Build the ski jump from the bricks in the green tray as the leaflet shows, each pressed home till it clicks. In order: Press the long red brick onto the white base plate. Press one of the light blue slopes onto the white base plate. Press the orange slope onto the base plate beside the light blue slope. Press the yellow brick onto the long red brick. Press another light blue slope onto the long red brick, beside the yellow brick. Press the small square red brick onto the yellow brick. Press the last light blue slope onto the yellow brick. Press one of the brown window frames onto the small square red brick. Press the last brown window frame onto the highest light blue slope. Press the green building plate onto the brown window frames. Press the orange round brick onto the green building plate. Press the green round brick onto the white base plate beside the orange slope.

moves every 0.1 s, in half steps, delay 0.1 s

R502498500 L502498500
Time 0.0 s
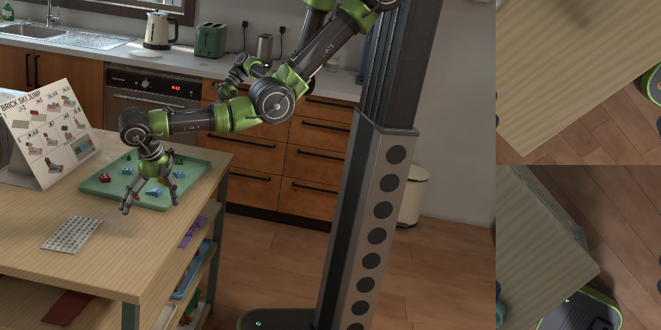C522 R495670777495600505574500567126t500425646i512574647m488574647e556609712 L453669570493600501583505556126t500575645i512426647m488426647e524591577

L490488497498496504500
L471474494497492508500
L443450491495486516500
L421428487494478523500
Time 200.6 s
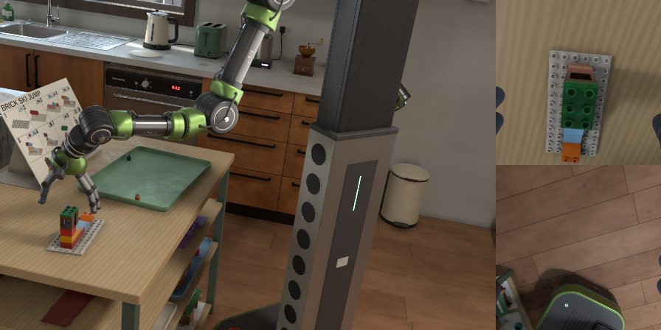C522 R653681788503600507592500460126t500425646i512574647m488574647e619620706 L401672566500600501400500508126t500573646i512429648m488428648e489615613

L502488498m500499499
L502476500
L502462504
L507454513t500496500i500504500m500504500
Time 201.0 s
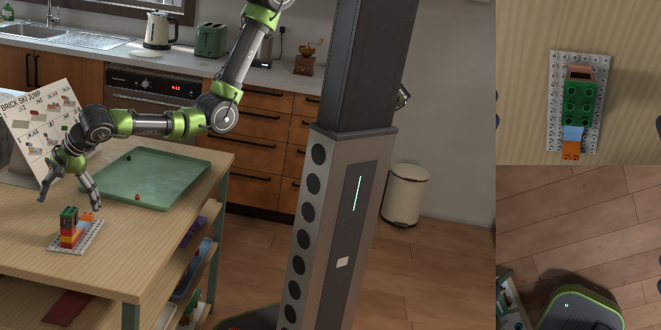C522 R653681787503600507592500460126t500425646i512574647m488574647e619620706 L401669566500600501400500508126t500575646i512426646m488426647e489615613

L515456531496502504500t500489500i500512500m500512500
L527464552495504510500t500489500i500512500m500512500
L536478571490506521500t500490500i500511500m500511500
L541488585486508529500t500490500i500511500m500511500
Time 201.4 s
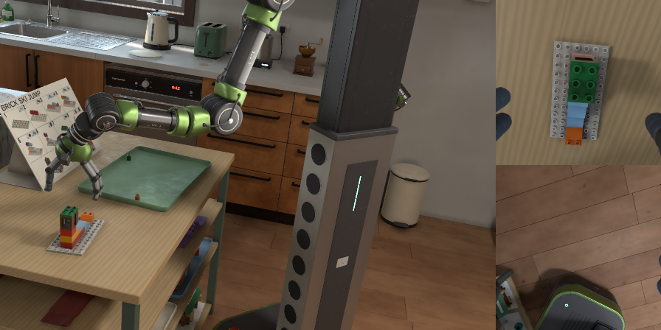C522 R653681787503600507592500460126t500425646i512574647m488574647e619620706 L403664571497600499400497509109t500564646i512438647m488438647e493616616

L546496592485510537500t500490500i500511500m500511500
L548500594483510542500t500490500i500511500m500511500
L548504594485510539500t500490500i500511500m500511500
L548506592487512537500t500490500i500512500m500511500
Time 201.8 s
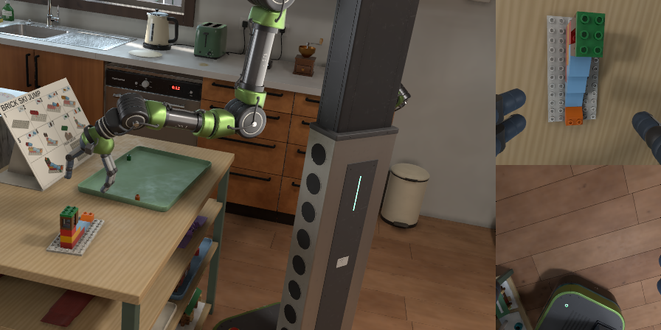C522 R653681788503600507592500460126t500425646i512574647m488574647e619620706 L410663588475596490404476516083t500551646i512452647m488452647e516621632

L546508592492512527500t500490500i500512500m500511500
L544510593498512518500t500490500i500512500m500511500
L542510591501512508500t500489500i500512500m500512500
L542510591504514504500t500489500i500512500m500512500
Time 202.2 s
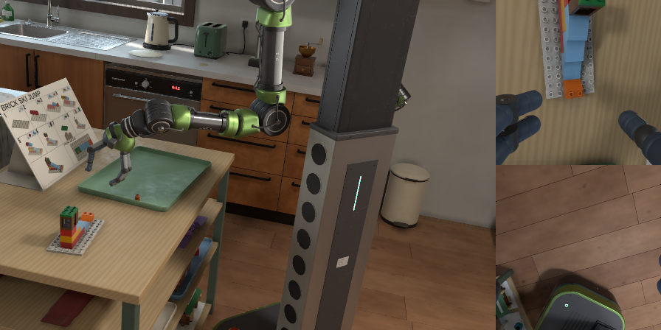C522 R653681788503600507592500460126t500425646i512574647m488574647e619620706 L416664603462592488409466523057t500539646i512466647m488464647e532620639

L542510591506514497500t500488500i500512500m500512500
L542512591507514493500t500487500i500512500m500513500
L540514589509514485500t500487499i500506499m500506499
L538518589508514475500t500493499i500505499m500506499
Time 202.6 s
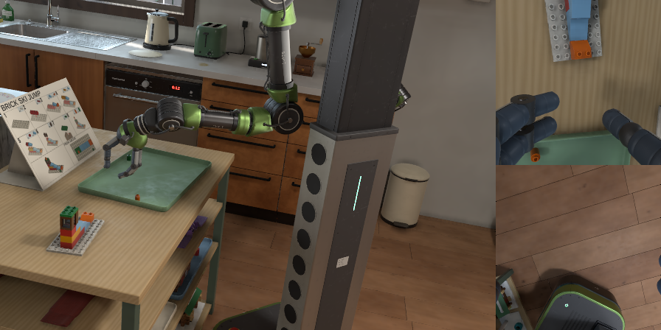C522 R653681788503600506592500460126t500425646i512574647m488574647e619620706 L422666616463593493410467528033t500527646i512477647m488477647e539618640

L536524587507514467500
L535532583507512459500t500497498i500504499m500505499
L531538576505510459500t500499500i500499500m500500501
L526542568503508462500t500496499i500502500m500502500
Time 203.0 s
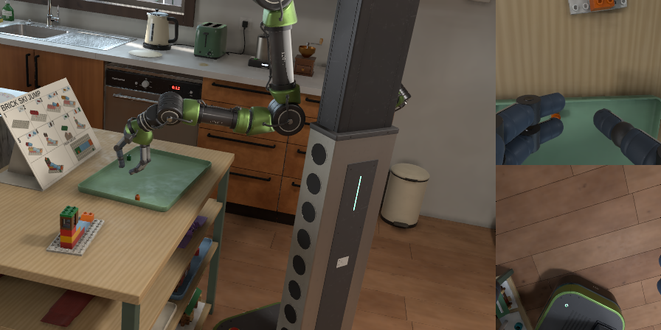C522 R653681788503600506592500460126t500425646i512574647m488574647e619620706 L428670630480598499408481534022t500521645i512481646m488481646e541618636

L523546554501506470500i500501500
L518548543500506476500t500500501i500500501m500501500
L513548529501506484500m500499500
L510546519501504488500
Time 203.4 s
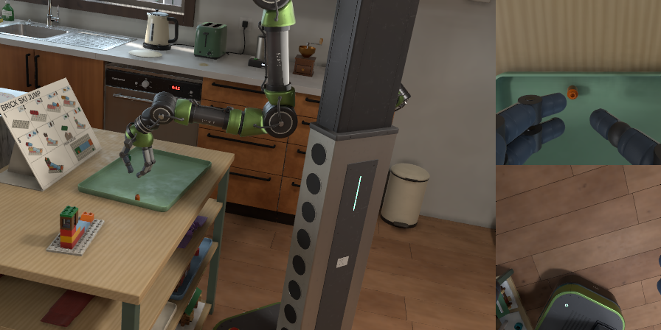C522 R653681788503600506592500460126t500425646i512574647m488574647e619620706 L432677639496600500407496537020t500519645i512481646m488482646e537619633

L505540512m500499500
L503532506
hold
L500510498
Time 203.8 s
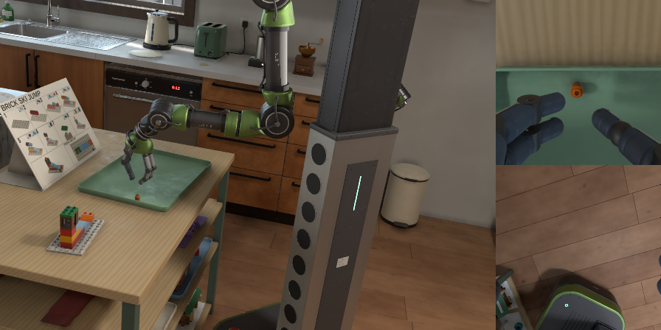C522 R653681788503600506592500460126t500425646i512574647m488574647e619620706 L432684641500600500408500538022t500520646i512481647m488481646e534620632

L500504498
hold
hold
hold
L500522498
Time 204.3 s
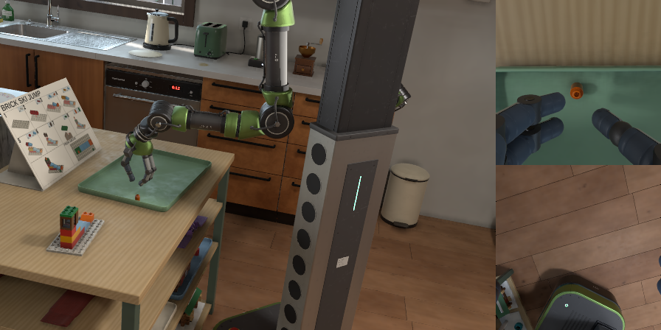C522 R653681788503600506592500460126t500425646i512574647m488574647e619620706 L432684641500600500408500538022t500520646i512481647m488481646e534620632

L500544498500502500500
L500560498
L500564498
L500554498
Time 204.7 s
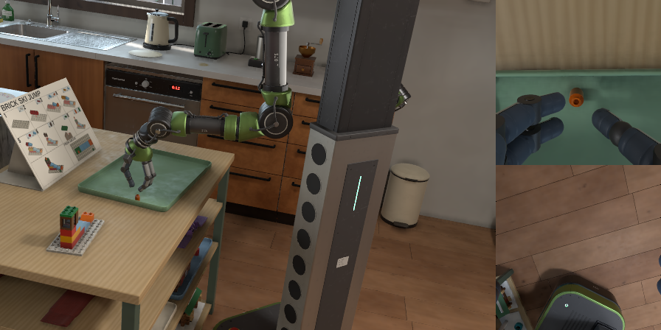C522 R653681788503600506592500460126t500425646i512574647m488574647e619620706 L432691641500600500408500539022t500520646i512481647m488481646e534620632

L500544498
L500530498
L500520498
hold
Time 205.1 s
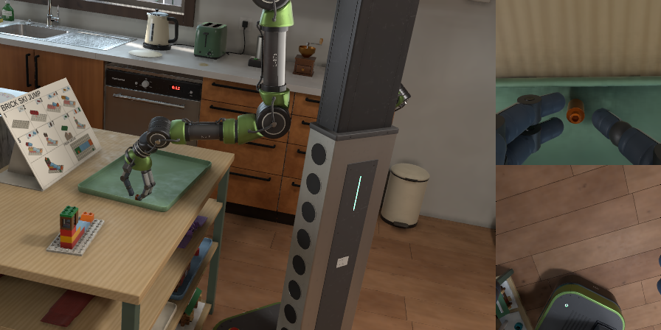C522 R653681788503600506592500460126t500425646i512574647m488574647e619620706 L432697641500600500408500539022t500520646i512481647m488481646e532620632

hold
hold
Lt500495500i500505500m500504500
Lt500494500m500505500
Lt500494500i500506500
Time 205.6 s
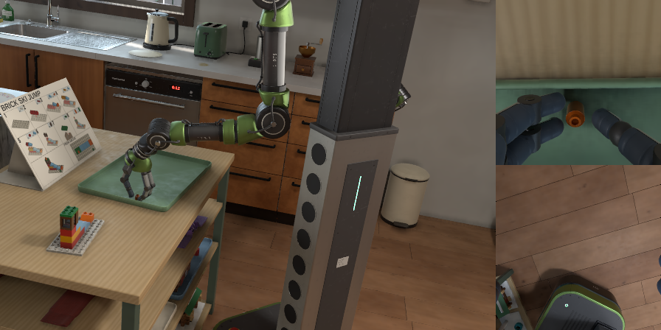C522 R653681788503600506592500460126t500425646i512574647m488574647e619620706 L432698641500600500408500539019t500518646i512482647m488482646e532620632

Lt500494500i500506500m500505500
Lt500494500i500506500m500505500
Lt500494500i500506500m500505500
Lt500500499i500506500m500500499
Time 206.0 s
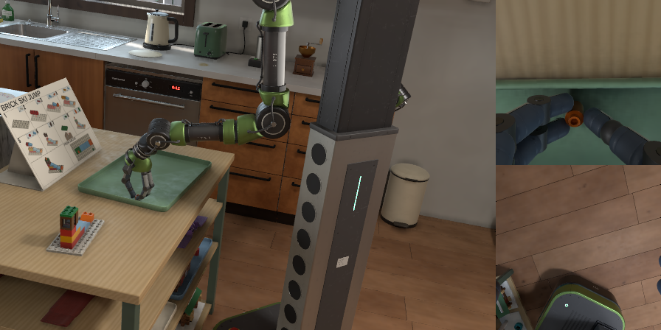C522 R653681788503600506592500460126t500425646i512574647m488574647e619620706 L432698641500600500408500539007t500512646i512489647m488487647e532620632

L502502498t500496498i500503499m500503499
Lt500491496i500505497m500506497
Lt500488495i500505496m500508497
Lt500491497i500504498m500507498
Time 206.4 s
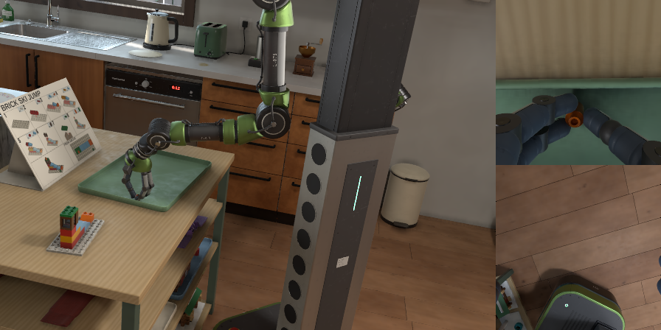C522 R653681788503600506592500460126t500425646i512574647m488574647e619620706 L432698641500600500408500539006t500512646i512491647m488487647e532620632

Li500505498
hold
Lm500508497
Lt500492497
hold
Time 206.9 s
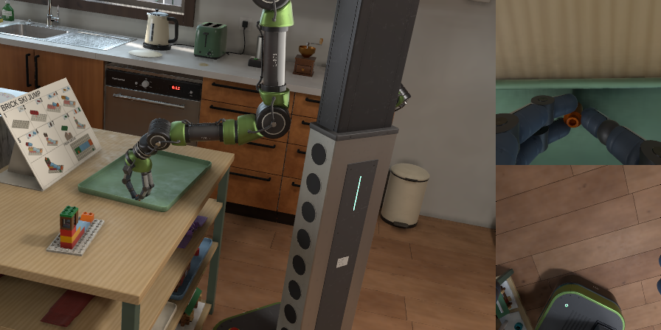C522 R653681788503600506592500460126t500425646i512574647m488574647e619620706 L432698641500600500408500539005t500510646i512491646m488487647e532620632

Lt500492496
Li500506498m500509497
Lt500491496
hold
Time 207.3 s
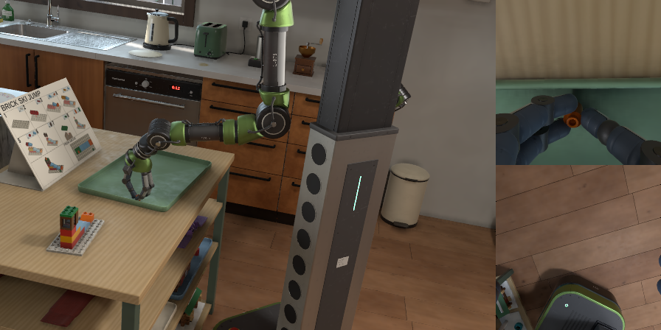C522 R653681788503600506592500460126t500425646i512574647m488574647e619620706 L432698641500600500408500539004t500510645i512491646m488487647e532620632

hold
Li500506497
L500502500
Lm500510496
Lt500490496
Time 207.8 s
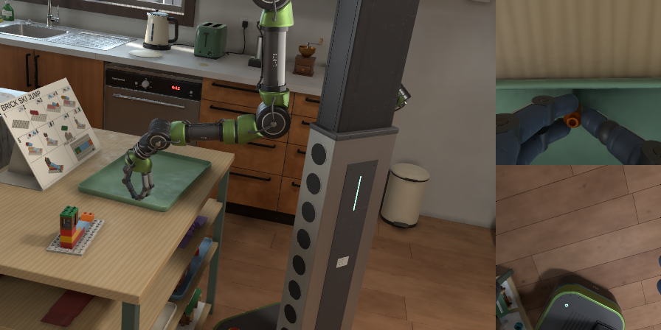C522 R653681788503600506592500460126t500425646i512574647m488574647e619620706 L432698641500600500408500539004t500510645i512491646m488487647e532620632

hold
hold
L500478498
L500452496500502502500
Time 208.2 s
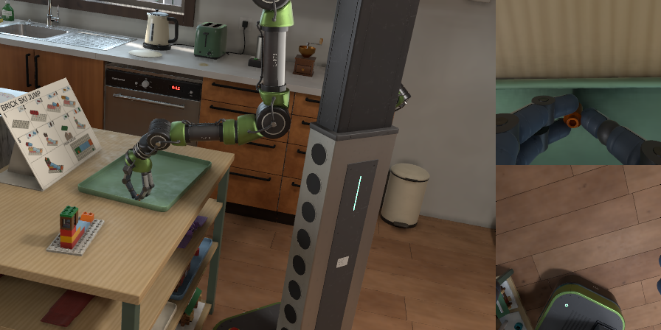C522 R653681788503600506592500460126t500425646i512574647m488574647e619620706 L432698641500600500408500539004t500510645i512491646m488487646e532620632

L497414492501506510500
L497388486500512522500
L493368470499520540500
L488360451496528552500
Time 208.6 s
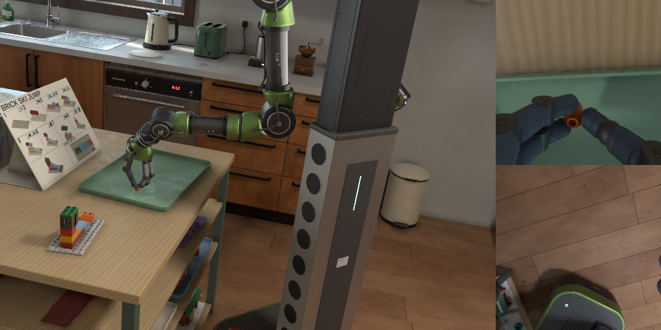C522 R653681788503600506592500460126t500425646i512574647m488574647e619620706 L432686640493600500410494542004t500510645i512491646m488487646e535619633

L475368422491532555500
L461386395482534548500
L447420372475536532500
L436450357469538517500
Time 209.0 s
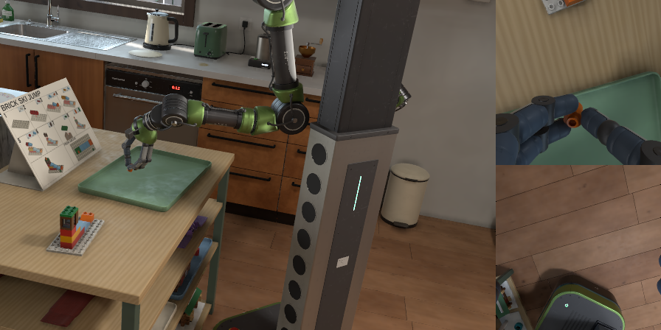C522 R653681788503600506592500460126t500425646i512574647m488574647e619620706 L427664626465594497425473560004t500510645i512491646m488487646e542618640

L433476347468538505500
L430490341468538497500
L430496339474536480500
L430500339483536461500
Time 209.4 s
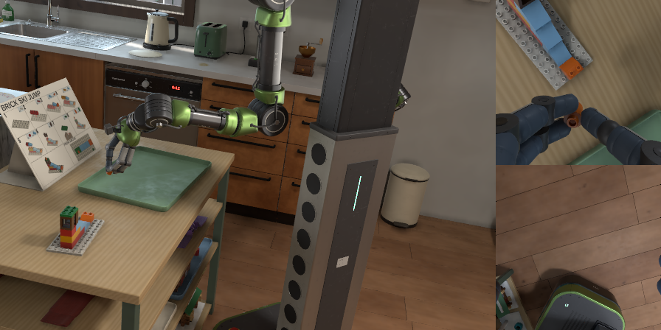C522 R653681788503600506592500460126t500425646i512574647m488574647e619620706 L416662602463592489439485578004t500510645i512491646m488487646e522621635

L428502344495532444500
L431504347505530435500
L438508365509524441500
L450514386510520455500
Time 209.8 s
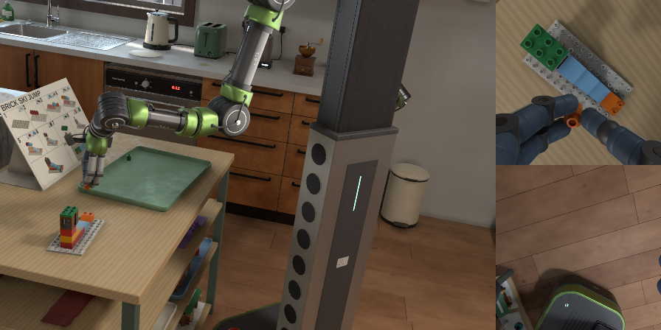C522 R653681788503600507592500460126t500425646i512574647m488574647e619620706 L405663578491599493452502588004t500510645i512491646m488487646e490615614

L467522419508512471500
L484530449
L494524476
Li500505498m500511495
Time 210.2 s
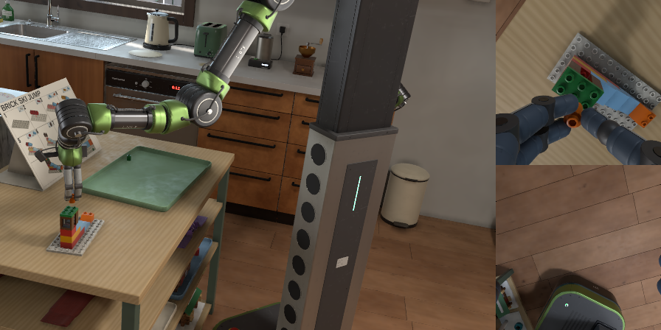C522 R653681787503600507592500460126t500425646i512574647m488574647e619620706 L401667567504600497457504590004t500510645i512491646m488487646e477607603

hold
hold
hold
L502504500502500500500
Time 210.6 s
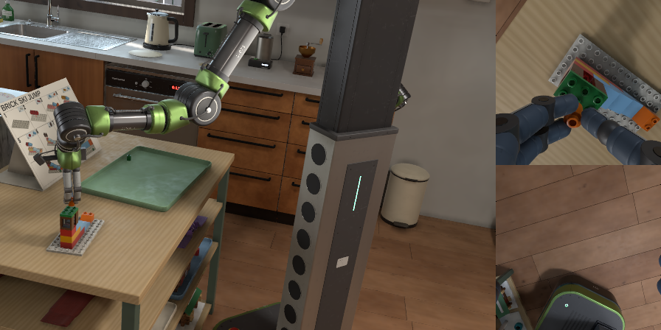C522 R653681788503600507592500460126t500425646i512574647m488574647e619620706 L401668567504600497457505590004t500510645i512491646m488487646e477607603

L502508500
L502512500502500498500
L502514500
L502514500
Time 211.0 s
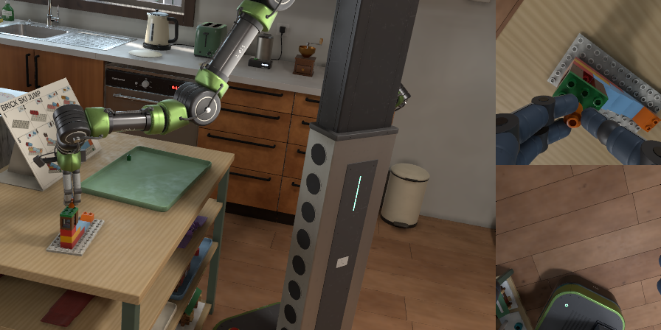C522 R653681787503600507592500460126t500425646i512574647m488574647e619620706 L401670567505600498457504590004t500510645i512491646m488487646e476606603

L502510500
L502508500
hold
hold
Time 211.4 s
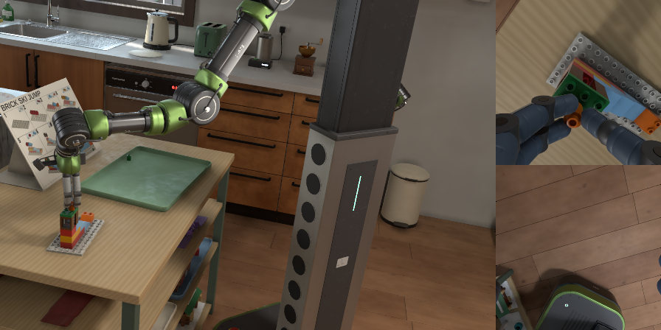C522 R653681787503600507592500460126t500425646i512574647m488574647e619620706 L401671567505600498457504590004t500510645i512491646m488487646e476606603

hold
L502500500
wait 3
L502500502
hold
hold
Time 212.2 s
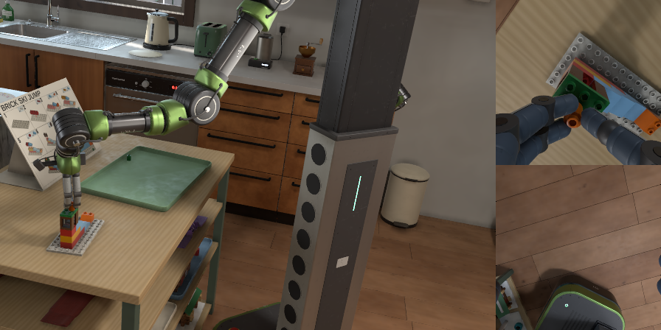C522 R653681787503600507592500460126t500425646i512574647m488574647e619620706 L401671567505600498457504590004t500510645i512491646m488487646e476606603

hold
hold
L504500500
L506500499
hold
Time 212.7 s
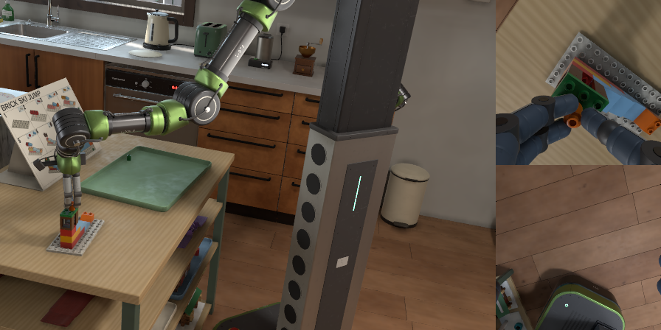C522 R653681787503600507592500460126t500425646i512574647m488574647e619620706 L402672567505600498457504590004t500510645i512491646m488487646e476606603

hold
L502502498
L500506500
L500510500
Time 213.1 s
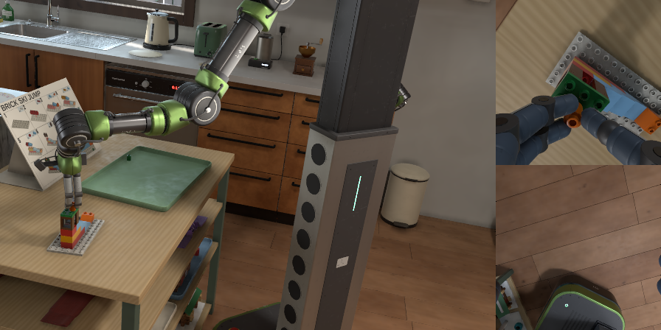C522 R653681787503600507592500460126t500425646i512574647m488574647e619620706 L402672567505600498457504590004t500510645i512491646m488487646e476606603

L502512500
hold
hold
L502504500
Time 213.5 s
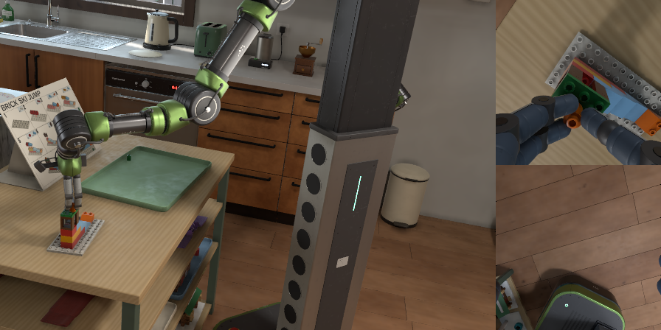C522 R653681788503600507592500460126t500425646i512574647m488574647e619620706 L402673567505600498457504590004t500510645i512491646m488487646e476606603

L500502500
L500500500
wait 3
Lt500495498i500502499m500506498
Lt500501500i500501500m500501500
Lt500502500i500499500m500499500
L502500498t500503500i500497500m500498500
Lt500503500i500496500m500496500
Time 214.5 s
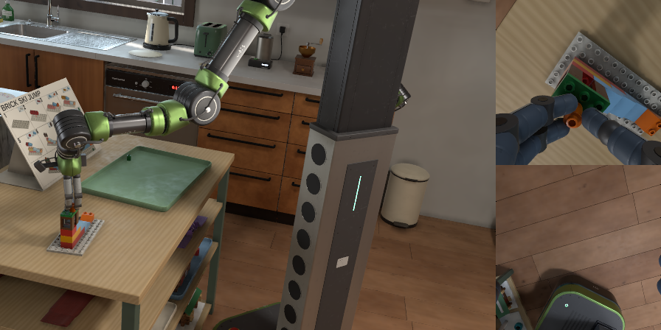C522 R653681788503600507592500460126t500425646i512574647m488574647e619620706 L402672567505600498457504590006t500511645i512491646m488486646e476606603

Lt500509500i500490500m500492500
L502498500i500489500m500492500
Li500493500m500496500
Lm500501500
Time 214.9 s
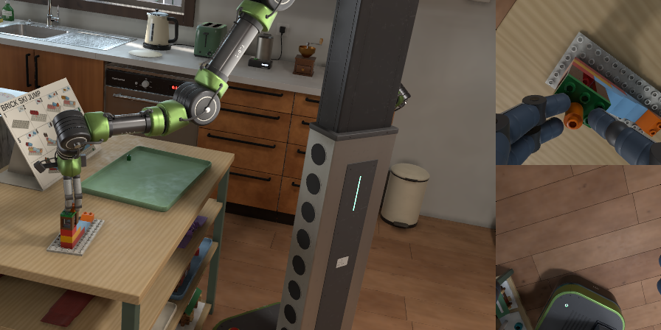C522 R653681787503600507592500460126t500425646i512574647m488574647e619620706 L402673567505600498457504590020t500518645i512483646m488479646e476606603

hold
Lm500502500
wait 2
L502476500
L503454508500502502500
